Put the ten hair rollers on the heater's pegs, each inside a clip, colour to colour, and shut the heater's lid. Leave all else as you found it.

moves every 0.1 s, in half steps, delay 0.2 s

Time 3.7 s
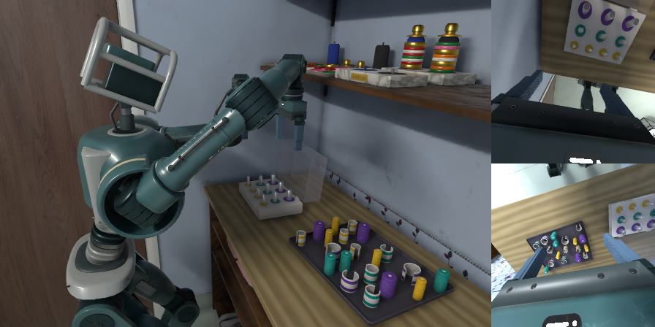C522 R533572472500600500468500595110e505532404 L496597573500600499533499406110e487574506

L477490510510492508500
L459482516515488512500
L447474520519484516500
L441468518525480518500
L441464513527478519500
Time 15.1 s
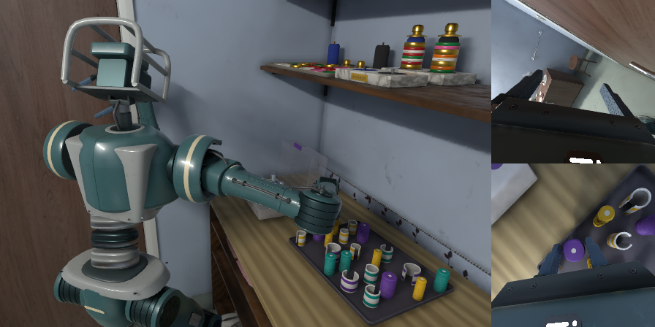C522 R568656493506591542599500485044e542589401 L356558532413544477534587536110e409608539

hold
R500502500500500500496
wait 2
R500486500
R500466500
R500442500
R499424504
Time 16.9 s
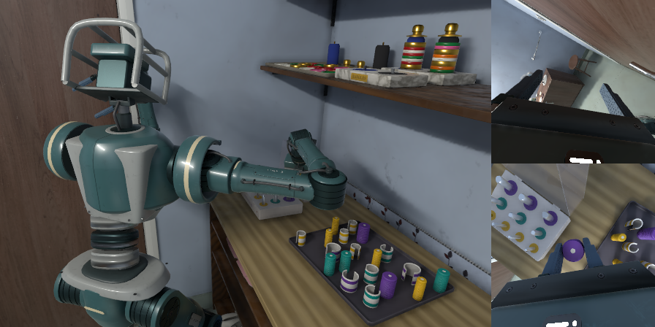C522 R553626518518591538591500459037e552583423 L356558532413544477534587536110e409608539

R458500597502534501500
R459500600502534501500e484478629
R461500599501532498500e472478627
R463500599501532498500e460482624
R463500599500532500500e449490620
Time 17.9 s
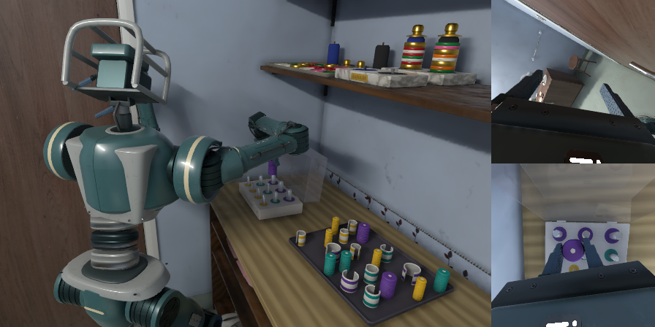C522 R532626571536591521552500414037e538574489 L356558532413544477535587536110e409608539

R496498522
R500498506
hold
R500500500
R502502501
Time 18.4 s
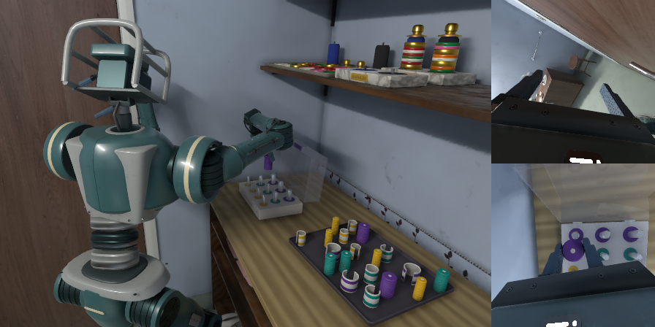C522 R529626582537591520549500413037e529575499 L356558532413544477535587536110e409608539

R509508504
R519518507
R527528513
R531534514
R522530509
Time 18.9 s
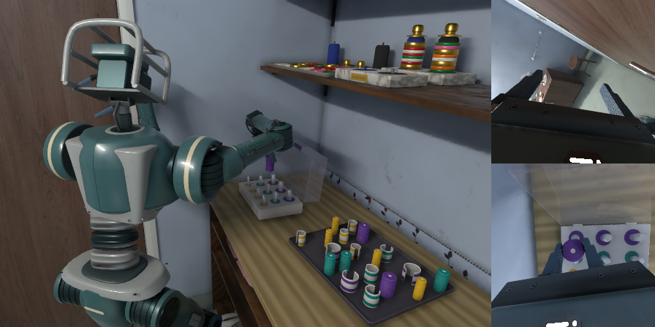C522 R532629583537591520549500413037e529576500 L356558532413544477534587536110e409608539

R511526504503500499500
R504522501
R500522500500500500500
R498532499
R498542499
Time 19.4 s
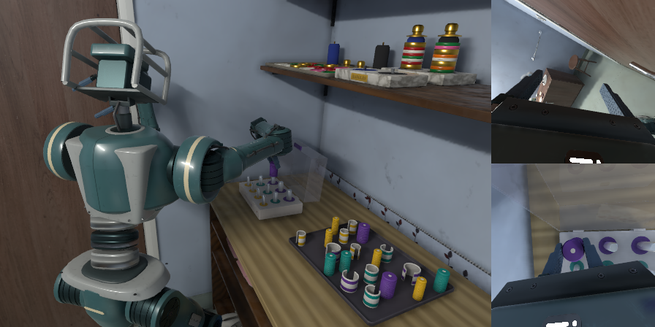C522 R536636585537591521549500413037e529580500 L356558532413544477535587536110e409608539

R500540500
R500530500500500500515
R500514500
hold
hold
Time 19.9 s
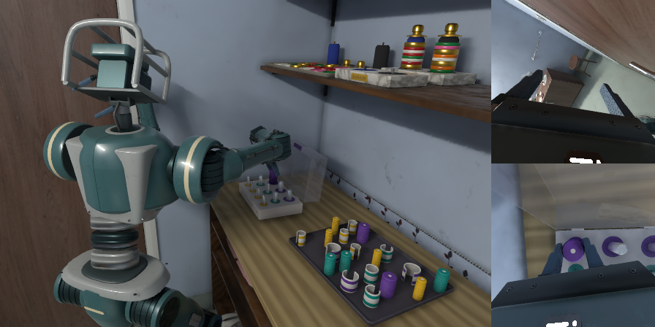C522 R536645585537591521549500413042e529585501 L356558532413544477534587536110e409608539

hold
hold
R500462500
R502428494503500499500
R508430462503502499503
R516456427500504500500
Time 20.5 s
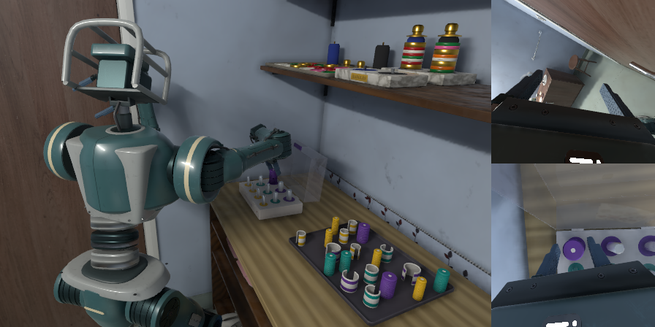C522 R536640585537591521549500413052e529584501 L356558532413544477534587536110e409608539

R522476405500508500500
R523488397500512500500
R523498393497518501503e547488424
R523500393497524501503
R523500393497526501500
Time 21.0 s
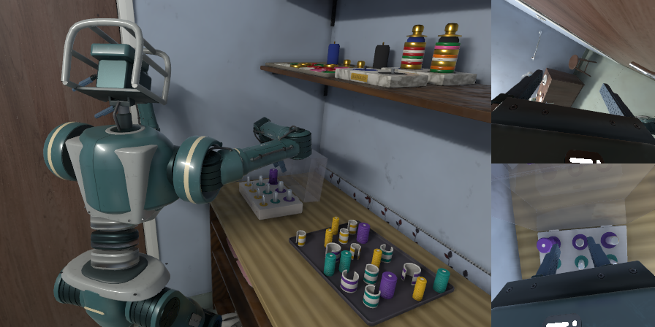C522 R540631564539590520542501409054e542577485 L356558532413544477534587536110e409608539

R524500394499528502500
R528502395499528502500
R534502395498528499500
R542502398498528499500
R549502403497528501500
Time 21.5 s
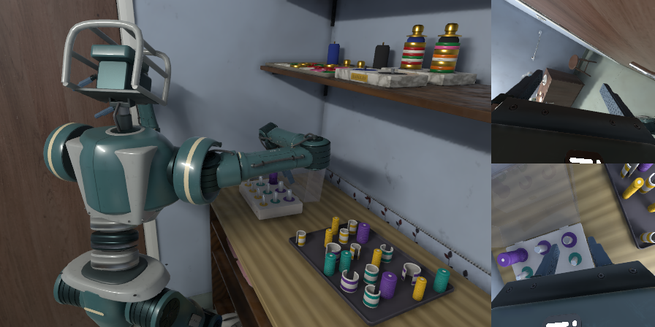C522 R547631535542590510520501402055e551577463 L356558532413544477534587536110e409608540

R557500409499528502500
R565500416500528500500e502508423
R575500424498528499500e499508431
R580502432498528499500e495508442
R589502442498528499500
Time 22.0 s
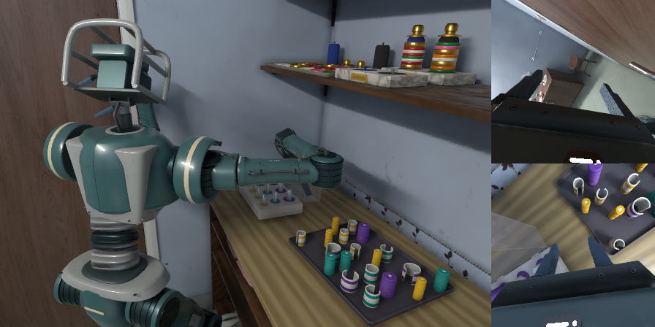C522 R562631511543590498494501400055e554581440 L356558532413544477534587536110e409608539

R594500453500526500500
R598502459500526500500
R598506463501526498500
R596516464499524497500
R592528467499520497500
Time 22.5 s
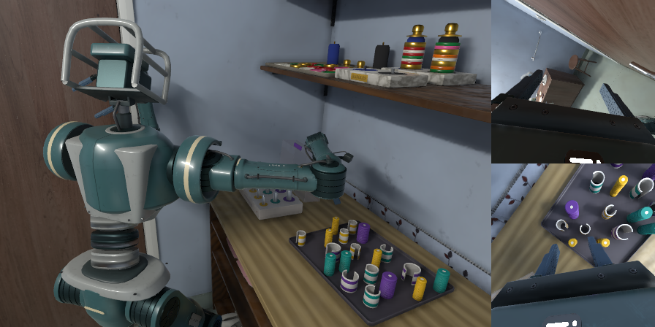C522 R586631496540591487469500405055e553583430 L356558532413544477534587536110e409608539

R579544473501514498500
R559556480501508498500
R534552490
R514540497500500500500
R503522499
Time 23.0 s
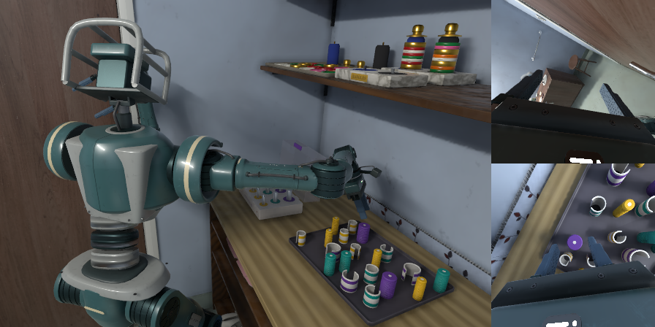C522 R607642488539590481455500411055e554584432 L356558532413544477535587536110e409608539

hold
hold
hold
R502510501
R504524500
R504538500
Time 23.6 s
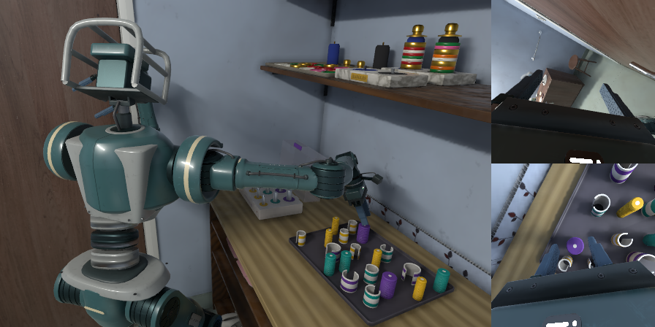C522 R608646488538590481455500411055e554584433 L356558532413544477534587536110e409608539

R503542499500500500492
R500536500
R500526500
R500514500
hold
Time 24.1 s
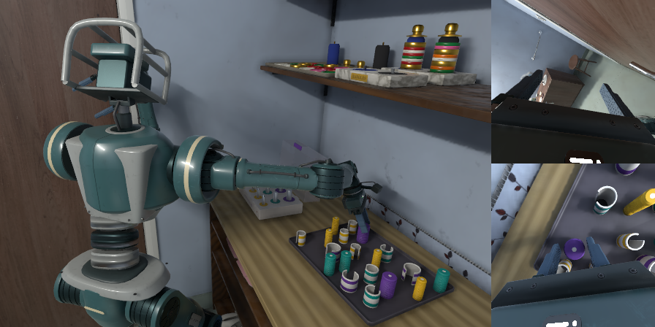C522 R608655488538590481455500411047e554585435 L356558532413544477534587536110e409608539

hold
R501500498500500500487
hold
hold
hold
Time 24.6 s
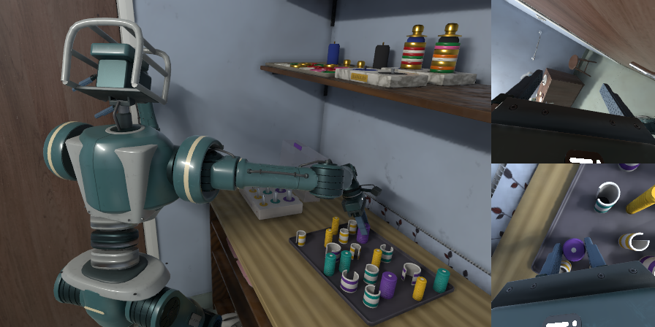C522 R609657488539590481455501411038e554586435 L356558532413544477534587536110e409608539

hold
R500500500500500500496
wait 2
R500486500
R500466500
R499442502
R497422503
R484410507
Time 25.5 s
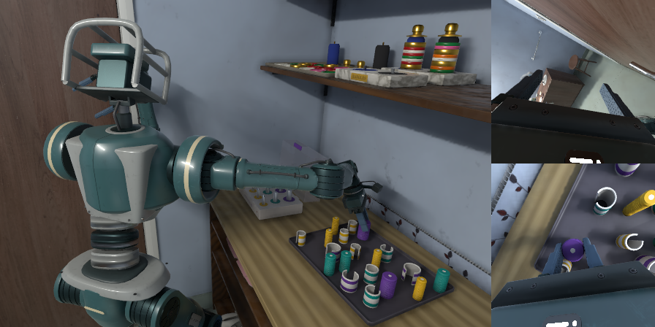C522 R609652488539590481455501411037e554585434 L356558532413544477534587536110e409608539

R468406511500496500500
R443420521498490499500
R422442530498486499500
R407464535500482500500
R399480538499478502500
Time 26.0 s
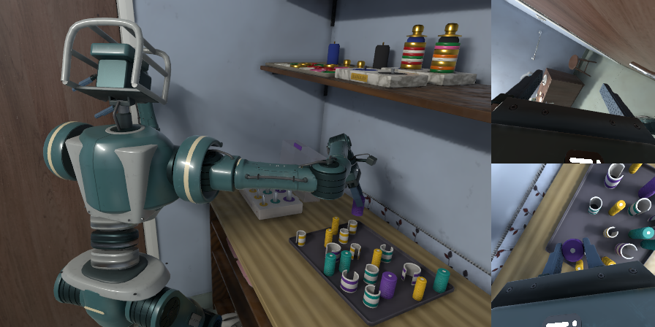C522 R599629492540590483460501408037e553583430 L356558532413544477534587536110e409608539

R397492539499474502500e502490507 Le500502500
R395500543499474502500
R398502548501474503500
R401504556499474502500
R410502566499474502500
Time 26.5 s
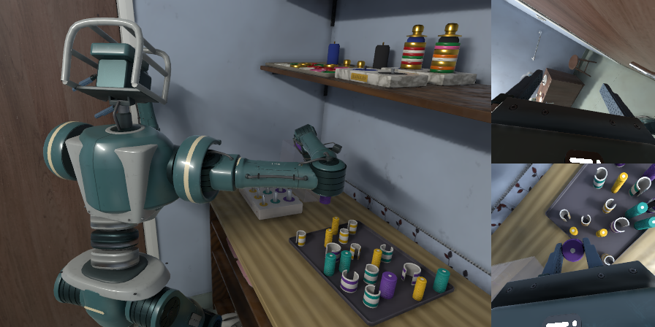C522 R572625502543590492481501402037e554581431 L356558532413544477534587536110e409608539

R418502573499474502500
R427502583502474501500e496480582
R436500591502474501500
R448498600500474500500
R457500604500474500500
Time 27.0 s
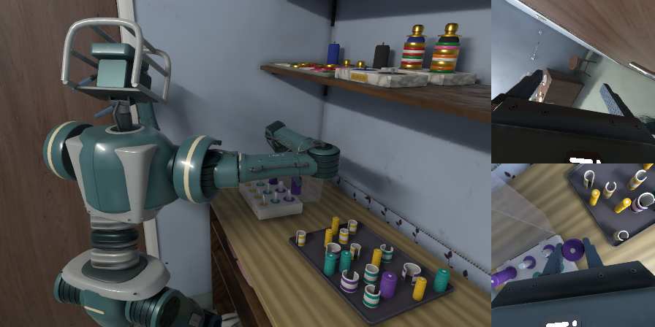C522 R550625522543590503505500400037e554578449 L356558532413544477534587536110e409608539

R465502607502476501500
R469502606502478501500
R471504602500482500500e464494581
R474508593503488499500e459492576
R483516566503494499500e471504553
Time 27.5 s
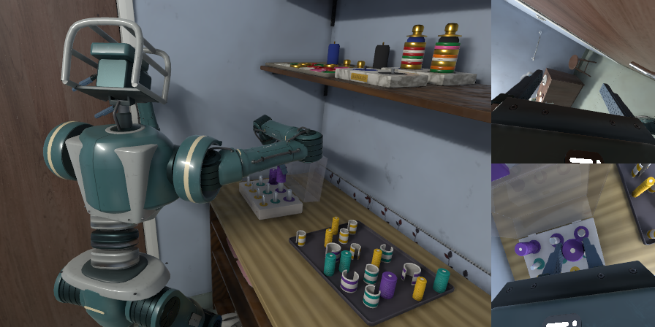C522 R540626550541591511527500404037e548575473 L356558532413544477535587536110e409608539

R491520539e481508531
R498514516
hold
hold
hold
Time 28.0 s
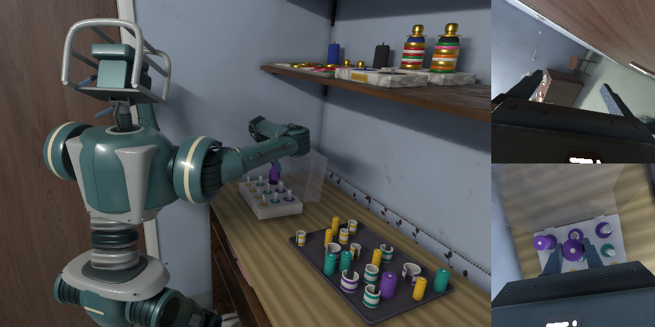C522 R536630563541590514531500405037e541576486 L356558532413544477535587536110e409608539

R512504503
R523510507
R529518507
R530522505500498500500
R520522504
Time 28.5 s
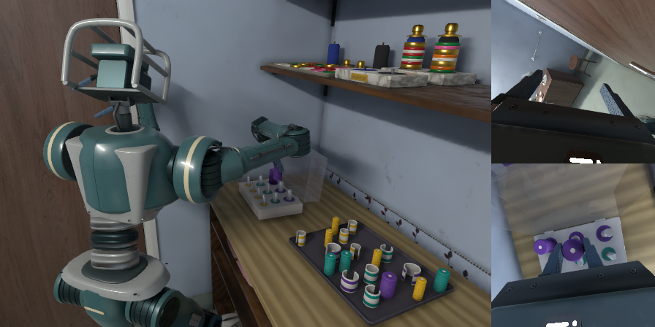C522 R539631564541590514531501405037e541576486 L356558532413544477534587536110e409608539

R508518501
R500518500
R498522499
R500534500
R500540500
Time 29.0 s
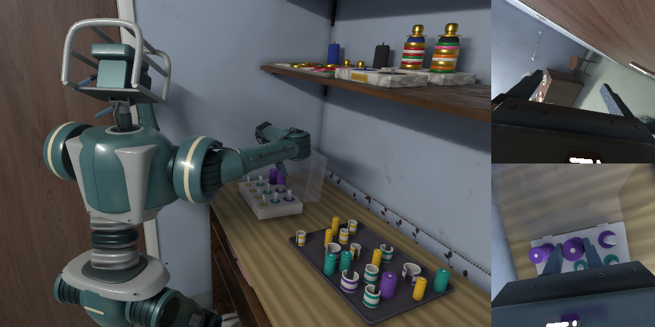C522 R543636565541590514532501405037e542579486 L356558532413544477535587536110e409608539

R500536500
R498528499500500500515
hold
R500504500
hold
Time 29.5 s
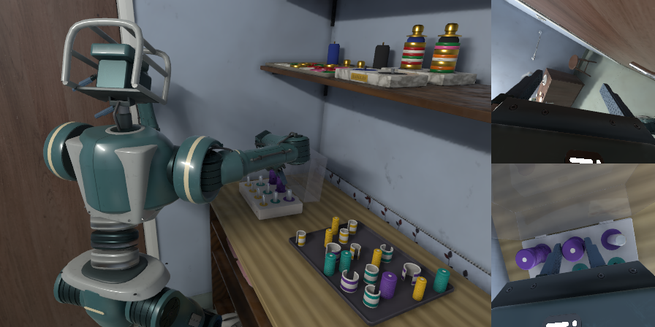C522 R542645565541590514532501405047e541583486 L356558532413544477534587536110e409608539

hold
hold
R500462500
R502428494500500500503
R511426461500502500500
R523452425
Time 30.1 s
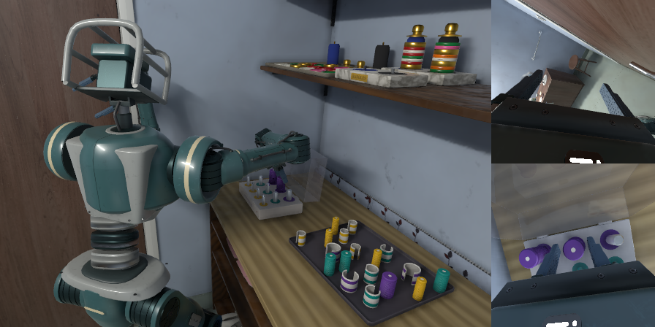C522 R543640565541590514532501405052e541582486 L356558532413544477534587536110e409608539

R532476403500504500500
R534490395500508500500e539496406
R536498392500510500500e532500403
R538500392500512500500e525502398
R541502394497514501500e518512398
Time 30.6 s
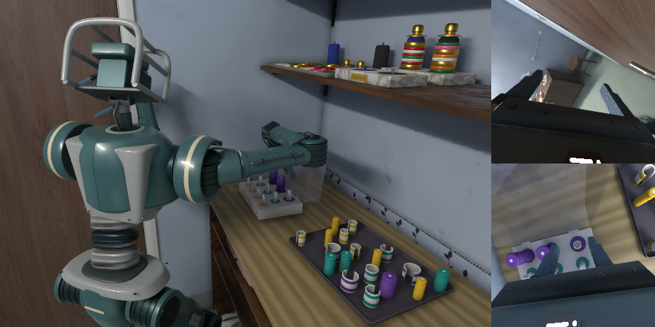C522 R549630542542590513527501404055e550577468 L356558532413544477534587536110e409608539

R545500395497516501500
R547500396500516500500
R548500399500516500500
R548500399498516499500
R548500399498516499500
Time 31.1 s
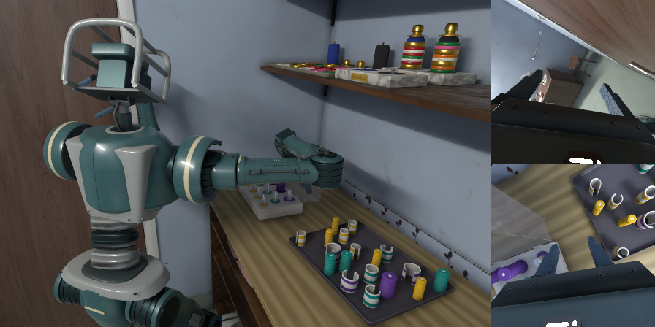C522 R561631514543590508514501401055e554580440 L356558532413544477534587536110e409608539

R549500397500516500500
R550500399500516500500
R552500400500516500500e464522417
R552500400498516499500e461526425
R552500400498516499500
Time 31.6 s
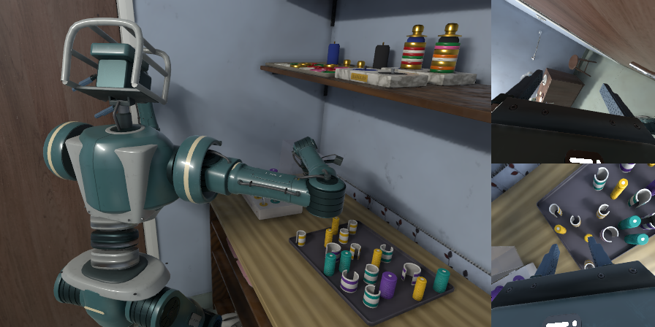C522 R574631486543590501500501400055e549586413 L356558532413544477534587536110e409608539

R552500400500516500500
R553498398500516500500
R552498400498516499500
R552502400498516499500e461514457
R552504400500514500500e461516461
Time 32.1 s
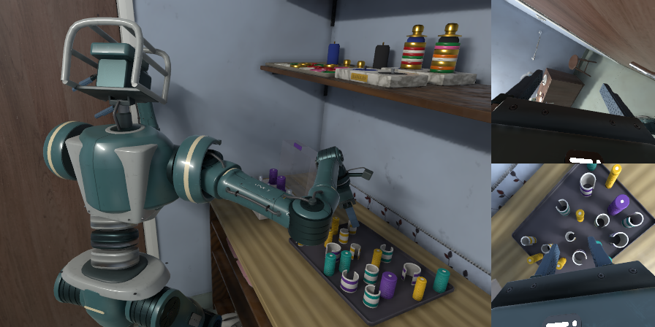C522 R588631458542590494485501401055e537591394 L356558532413544477534587536110e409608539

R551514402500512500500e466510467
R548524405499512497500e470506473
R541542417499508497500e474510479
R534556434500506500500e480512486
R520556460e490510494
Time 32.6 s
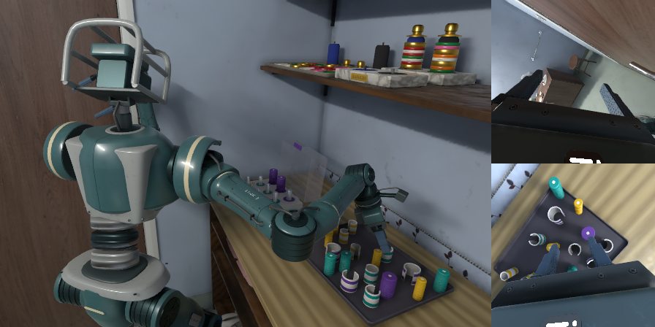C522 R601635432542590489473501404055e527594385 L356558532413544477534587536110e409608539

R508544484e496508499
R501524496
hold
hold
hold
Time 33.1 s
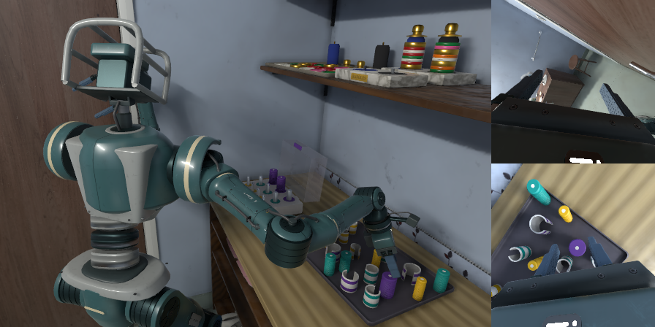C522 R605646425541590488471501404055e525596383 L356558532413544477534587536110e409608539

R499510497
R497524497
R498536495
R499544497500500500492
R498538499
R500526500
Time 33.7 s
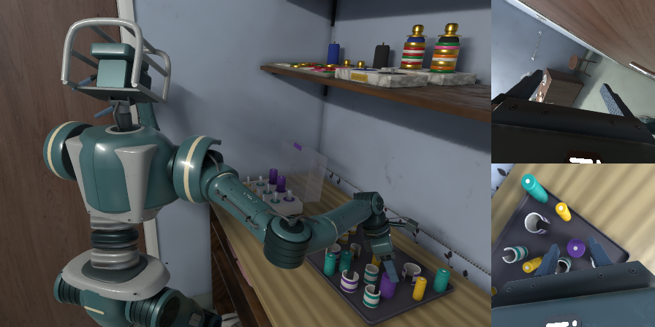C522 R604650424541590488471500404055e524597383 L356558532413544477534587536110e409608539

R500514500
Re496508499
hold
R500498500500500500487
R500500500
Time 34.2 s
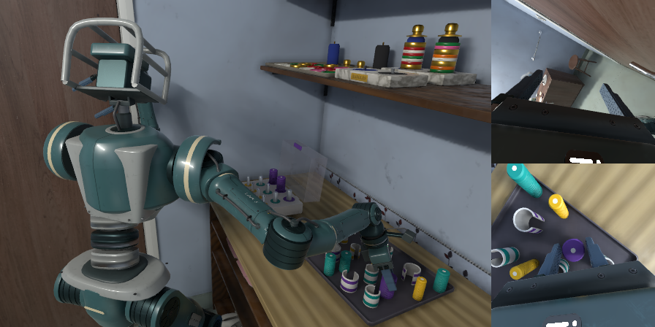C522 R604657424541590488471500404047e524598383 L356558532413544477534587536110e409608539

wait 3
R500500500500500500496
hold
hold
R500486500
R500466500
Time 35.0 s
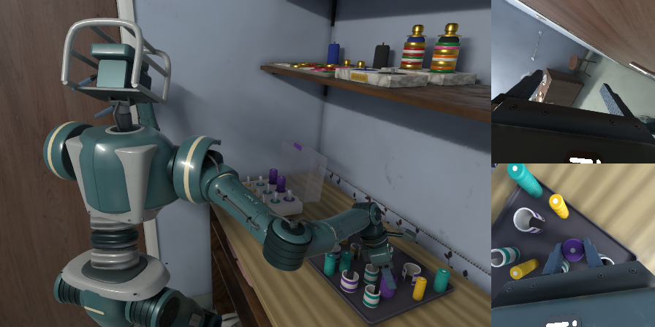C522 R604657424541590488471500404037e524598383 L356558532413544477534587536110e409608539

R500442500
R499424502e499490497
R492412514e504490501
R486408529500498500500e512484507
R475420553500494500500e517486511
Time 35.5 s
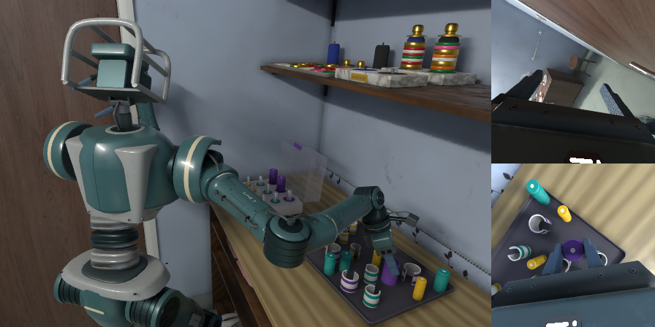C522 R604643424541590488471501404037e524596382 L356558532413544477534587536110e409608539

R463440573500492500500e523490518
R455460588500490500500e529490524
R450478594500486500500e530492527
R450490596500484500500e531492529
R450498596499484502500e536494535
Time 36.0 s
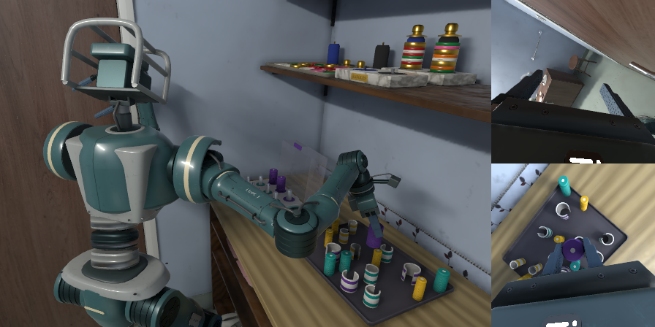C522 R595626442543590491478501402037e529592386 L356558532413544477534587536110e409608539

R449500598501482503500
R449502598502482501500
R450502596500484500500
R450500596500484500500
R449500598499482502500
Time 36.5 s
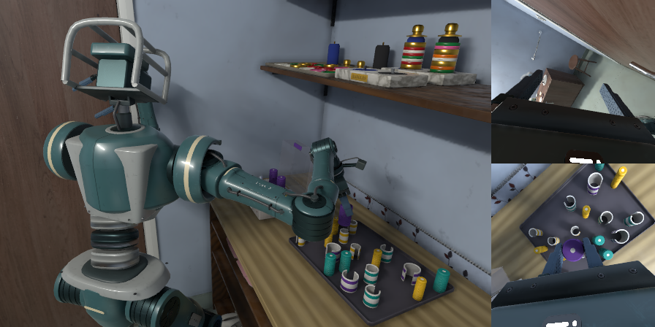C522 R581625468544590498494501400037e539590397 L356558532413544477534587536110e409608539

R449500598501482503500
R450500596502484501500
R448502596500484500500
R448502596500482500500
R450500596500482500500
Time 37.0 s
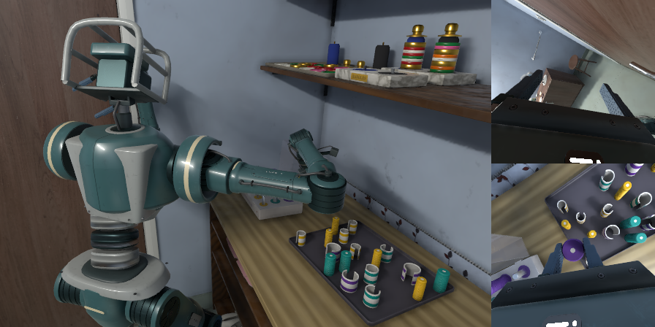C522 R568625495543590504509500400037e550584416 L356558532413544477534587536110e409608539

R451498597502482501500
R449500598502484501500e506482595
R450500596500486500500e499482601
R450500594500488500500e492480598
R452506591502490501500e486490596
